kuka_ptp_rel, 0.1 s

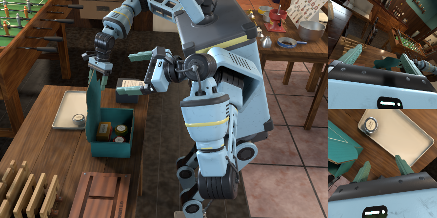R joints 123 48 -122 107 88 -46 12, 511 -212 129, 22 25 -94, 73 -69 -1, 71. L joints 44 65 44 140 93 -87 -135, 353 353 518, 87 -38 -31, -27 -90 34, 110. Torso joints 456. Base. Camera 338 1187 1002, -9 -81 -59, -100 7 4

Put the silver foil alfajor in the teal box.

R: PTP_REL {A1 -2.22, A2 -3.24, A3 1.94, A4 -5.60, A5 3.60, A6 -0.80, A7 -6.84}
L: PTP_REL {A1 0.01, A2 -0.01, A3 0.07, A4 0.02, A5 0.04, A6 -0.05, A7 0.02}
